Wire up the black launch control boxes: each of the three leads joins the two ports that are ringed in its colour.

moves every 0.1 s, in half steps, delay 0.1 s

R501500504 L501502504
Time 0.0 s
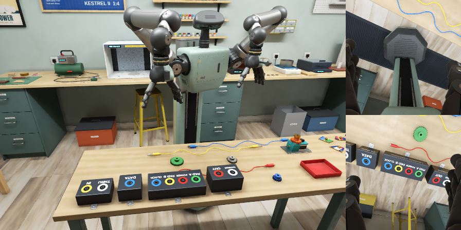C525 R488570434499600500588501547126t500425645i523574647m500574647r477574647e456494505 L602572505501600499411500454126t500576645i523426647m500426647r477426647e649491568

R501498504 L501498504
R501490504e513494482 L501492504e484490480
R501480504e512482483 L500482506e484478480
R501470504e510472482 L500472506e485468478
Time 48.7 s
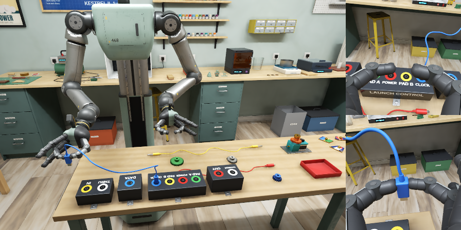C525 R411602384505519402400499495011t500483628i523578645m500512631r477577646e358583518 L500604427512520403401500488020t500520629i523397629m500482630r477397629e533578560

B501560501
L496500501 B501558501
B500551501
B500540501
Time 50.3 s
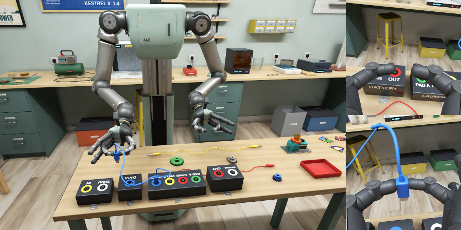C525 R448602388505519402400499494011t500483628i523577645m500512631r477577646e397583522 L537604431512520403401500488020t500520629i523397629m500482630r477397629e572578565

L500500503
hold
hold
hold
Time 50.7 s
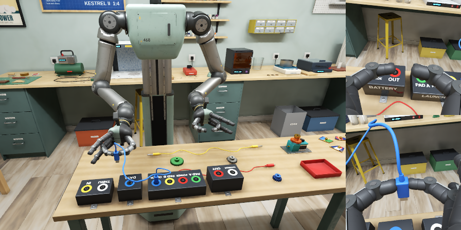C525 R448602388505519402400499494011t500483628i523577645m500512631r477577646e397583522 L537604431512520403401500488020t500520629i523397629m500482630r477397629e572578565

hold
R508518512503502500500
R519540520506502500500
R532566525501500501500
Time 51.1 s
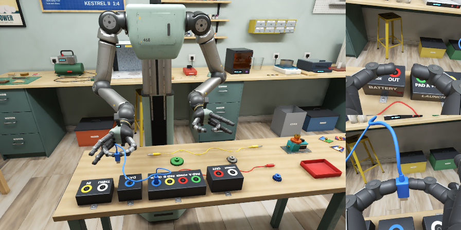C525 R449605389505521402400499495011t500483628i523578645m500512631r477577646e398583522 L537604431512520403401500488020t500520629i523397629m500482630r477397629e572578565

R535584522494498500500
R524582516e550502478
R508560509e536498471
R501532504
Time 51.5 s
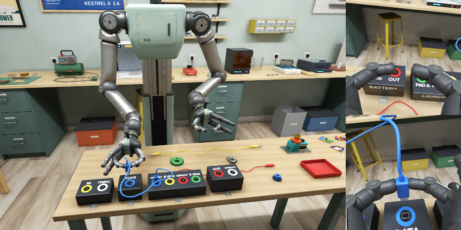C525 R455621392505519402400499494011t500483628i523577645m500512631r477577646e406585523 L537604431512520403401500488020t500520629i523397629m500482630r477397629e572578565

hold
hold
hold
hold
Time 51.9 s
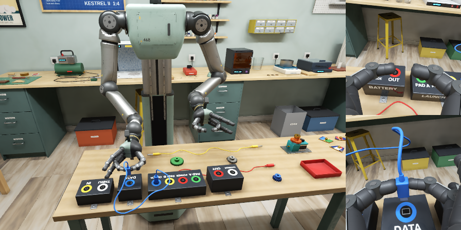C525 R455623393505519402400499494011t500483628i523577645m500512631r477577646e407585523 L537604431512520403401500488020t500520629i523397629m500482630r477397629e572578565

hold
hold
hold
hold
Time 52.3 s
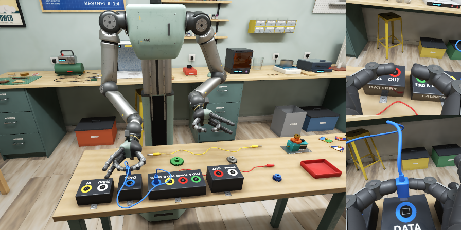C525 R455624393505519402400499494011t500483628i523577645m500512631r477577646e407585523 L537604431512520403401500488020t500520629i523397629m500482630r477397629e572578565

R498512504
R496526507
R497532508
R498530510
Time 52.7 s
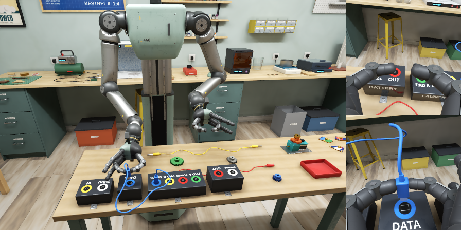C525 R454627393505519402400499494011t500483628i523577645m500512631r477577646e408585523 L537604431512520403401500488020t500520629i523397629m500482630r477397629e572578565

R498516507
R498504504501500501500
R497500503
hold
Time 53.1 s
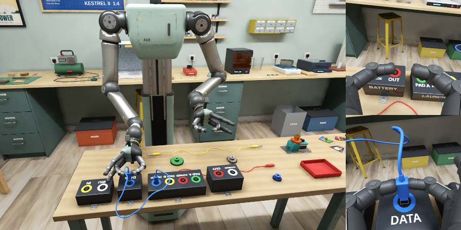C525 R455630394505520402400499494011t500483628i523577645m500512631r477577646e409585523 L537604431512520403401500488020t500520629i523397629m500482630r477397629e572578565

hold
hold
hold
hold
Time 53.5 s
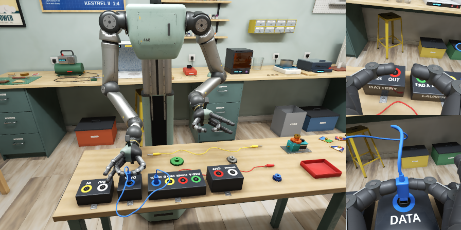C525 R454630394505520402400499494011t500483628i523577645m500512631r477577646e409585523 L537604431512520403401500488020t500520629i523397629m500482630r477397629e572578565

R499504501
R499506501501500499500
R499510501
R497514503
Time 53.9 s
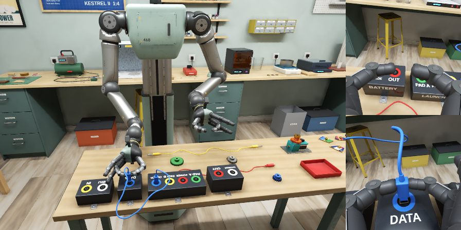C525 R454631394505520402400499494011t500483628i523577645m500512631r477577646e409585523 L537604431512520403401500488020t500520629i523397629m500482630r477397629e572578565

R499514501
R500510500
R498508504m500483489
R497508508t500512494m500480487
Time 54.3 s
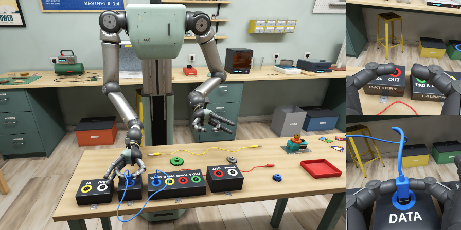C525 R455633393505520402400499494011t500483628i523577645m500512631r477577646e411585522 L537604431512520403401500488020t500520629i523397629m500482630r477397629e572578565

Rt500513492m500478484
R498508504t500515491m500475482
R499506501t500517489m500473479
Rt500519488m500471476
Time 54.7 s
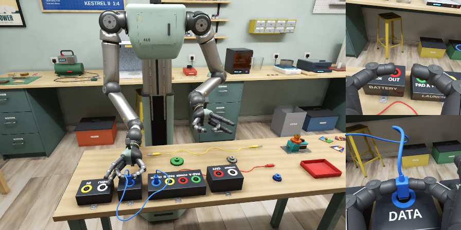C525 R454634394505520402400499494011t500483628i523577645m500512631r477577646e411585522 L537604431512520403401500488020t500520629i523397629m500482630r477397629e572578565

hold
hold
hold
hold
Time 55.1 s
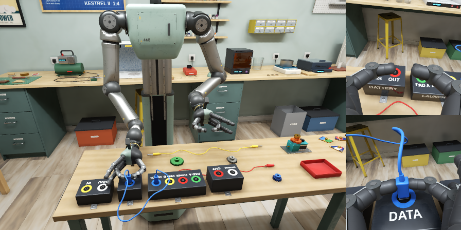C525 R455634394505520402400499494011t500484628i523577645m500512631r477577646e411585522 L537604431512520403401500488020t500520629i523397629m500482630r477397629e572578565

hold
R497502503t500510495m500483490
Rt500500499m500499500
R497500503t500499500m500500501
Rt500499500m500501500
R497492503500498500500t500499500
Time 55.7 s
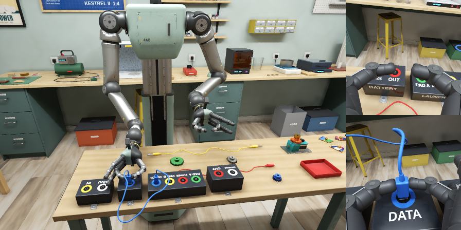C525 R454634394505520402400499494014t500482628i523577645m500514632r477577646e411585522 L537604431512520403401500488020t500520629i523397629m500482630r477397629e572578565

R496484504499494499500t500499500m500501499
R494478503499492499500t500497500m500502499
R494480503500492500500
R497488503
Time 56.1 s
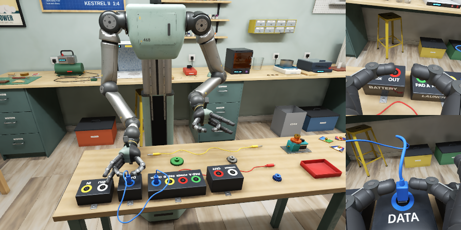C525 R454631394510520403400500490017t500480628i523577645m500515631r477577646e407585523 L537604431512520403401500488020t500520629i523397629m500482630r477397629e572578565

Rt500501500i500512494m500502500r500512493
Rt500502500i500514492m500501500r500514492
Ri500517490r500514492
Rt500502501i500517488m500498500r500517488
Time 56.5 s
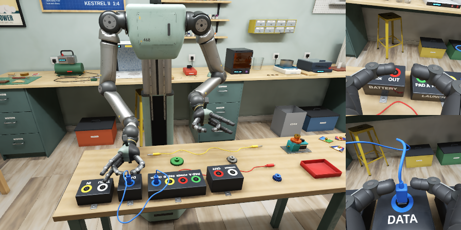C525 R454630394511521403401500489019t500480628i523588640m500517631r477588640e405585524 L537604431512520403401500488020t500520629i523397629m500482630r477397629e572578565

R497498503t500505501m500495500
R494498503m500495500
Rt500505500m500495500
Rt500504500m500494500
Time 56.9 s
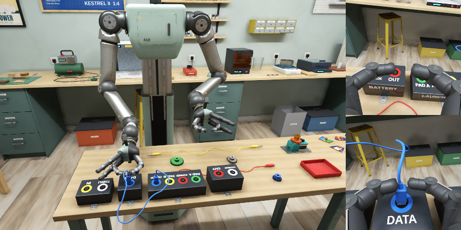C525 R453629394511520403401500489010t500484629i523602630m500513631r477602630e405585524 L537604431512520403401500488020t500520629i523397629m500482630r477397629e572578565

Rt500504500m500494500
Rt500504499m500494499
Rt500504499m500494499
R498502504t500500499m500499499
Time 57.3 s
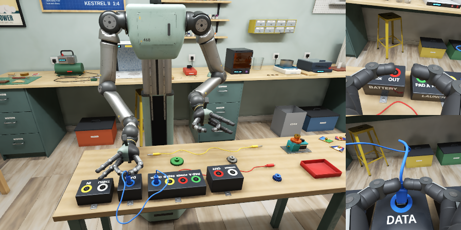C525 R453629394511520403401500489001t500488630i523602629m500507631r477602629e404585524 L537604431512520403401500488020t500520629i523397629m500482630r477397629e572578565

R500510506t500503498i500499501m500495497r500499501
R503520506t500504497i500497503m500493496r500495505e519498471
R503526506t500505497i500494505r500494505
R498530507i500493506m500492496r500494505
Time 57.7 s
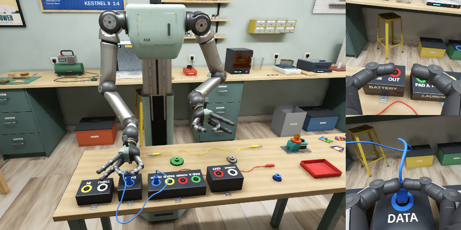C525 R454631394511519403401500489001t500488629i523601631m500506631r477600632e405585523 L537604431512520403401500488020t500520629i523397629m500482630r477397629e572578565

R497528506503500500500t500506497i500494505m500491495r500494505
R496520504t500507496i500494505m500490494r500494505
R496512504i500495504r500493505
R494502503
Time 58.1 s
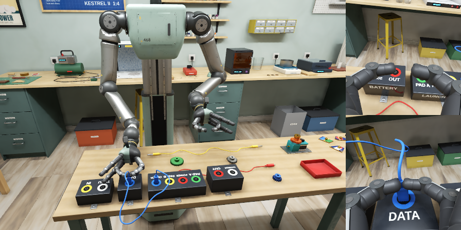C525 R454632394511519403401501489001t500488629i523593637m500506631r477593637e406585522 L537604431512520403401500488020t500520629i523397629m500482630r477397629e572578565

R494500503i500497502
Rr500497502
hold
hold
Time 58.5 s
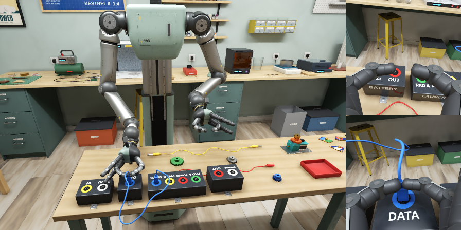C525 R454632394511521403401501489001t500488629i523588641m500506631r477588641e405585523 L537604431512520403401500488020t500520629i523397629m500482630r477397629e572579565

R497498503
R497496503
R497496503
Rt500506497i500501499m500491495
R497496503t500507496m500491494
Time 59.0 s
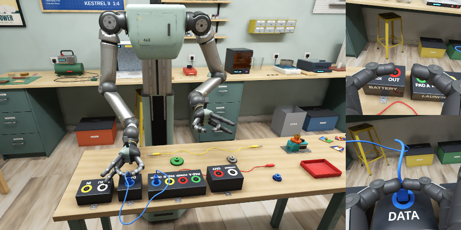C525 R454632394511521403401500489001t500488629i523587641m500506631r477587641e405585523 L537604431512520403401500488020t500520629i523397629m500482630r477397629e572578565

Rm500490494
Rt500506496i500505497m500492495
R497500503t500503497i500508495m500496496r500504497 L503502503503504497500
R497502503t500498499i500513490m500505499r500507495 L510504502506508495500
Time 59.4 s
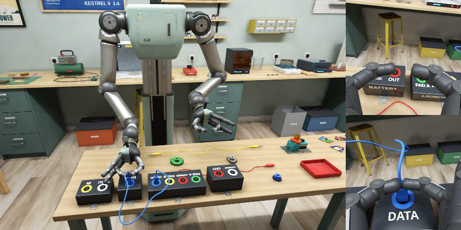C525 R454632394511521403401500489000t500488630i523585643m500506631r477587641e405585523 L537604431512520403401500488020t500520629i523397629m500482630r477397629e572578565

Rt500494500i500509493m500511500r500514489 L518506499509514492500
R498502507t500493500i500512490m500512500r500513490 L524506499513520488500
R498494521t500493500i500512490m500509501 L527508499517524486500
R496486537501498501500t500497499m500504500 L528510501517524486500
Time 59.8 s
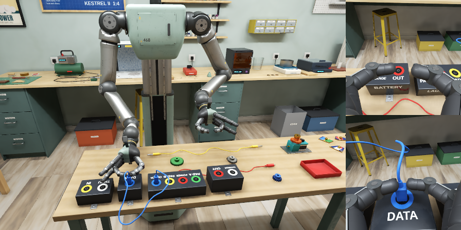C525 R454632395511520403401500489013t500483629i523593637m500514630r477598633e405585523 L541605431504526403400507498020t500520629i523397629m500482630r477397629e581573564

R494480544504494510500t500499500i500506495r500501499 L530508502517524486500
R494478541506490519500i500501499 L530508505517524486500
R498476532512486524500 L531510504516522485500
R499478525513484529500r500502498e457484477 L532512505516522485500
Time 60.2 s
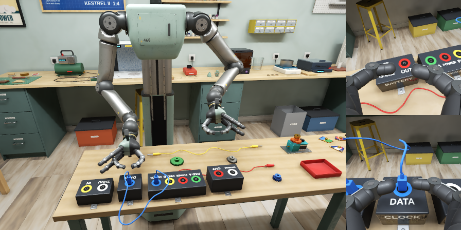C525 R453627402513524404401494485020t500480629i523603629m500518630r477601630e398585529 L547607431491539408403516517020t500520629i523397629m500482630r477397629e597561562

R503478524513482529500 L534510507519522485500
R506480527513482529500 L535510508519522485500
R510480534515482530500 L534510512519522485500
R513482540515482530500 L535510517518522484500
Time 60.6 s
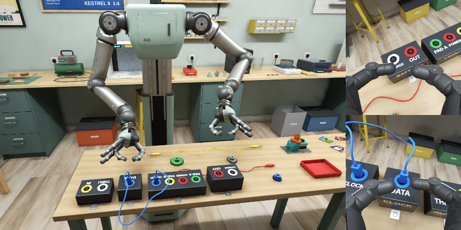C525 R454623408518538409408475471020t500480629i523602630m500518630r477601631e387581529 L555610431482552416409523534020t500520629i523397629m500482630r477397629e607549558

R516484543515482527500 L536508518519520482500
R517486544516482526500 L535510520519518482500
R518488546518482527500 L535510522519518482500
R521490552518480527500e497494470 L535512525519518482500
